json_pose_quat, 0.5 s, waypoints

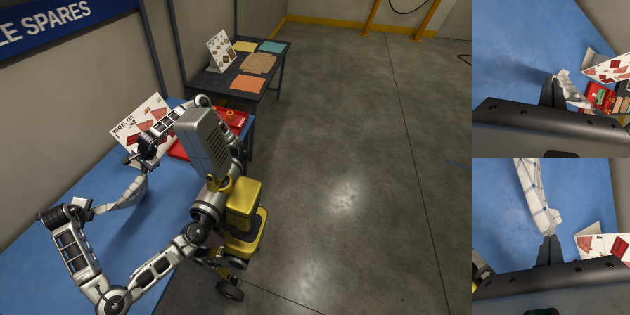R 388 56 249, 37 9 -93, 92 -17 35, 2. L 441 307 261, 40 -39 -83, 13 -87 47, 2. Base. Camera -219 475 1005, 25 -63 -74, -93 -37 0
{"right": {"position": [0.388, 0.056, 0.249], "rotation": [0.088, 0.746, 0.637, 0.170], "gripper": 0.002}, "left": {"position": [0.441, 0.307, 0.261], "rotation": [0.226, 0.950, 0.112, 0.185], "gripper": 0.002}, "base": [0.000, 0.000, 0.000]}

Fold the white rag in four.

{"right": {"position": [0.385, 0.049, 0.280], "rotation": [0.110, 0.721, 0.657, 0.192], "gripper": 0.004}, "left": {"position": [0.421, 0.304, 0.288], "rotation": [0.262, 0.912, 0.277, 0.152], "gripper": 0.003}}
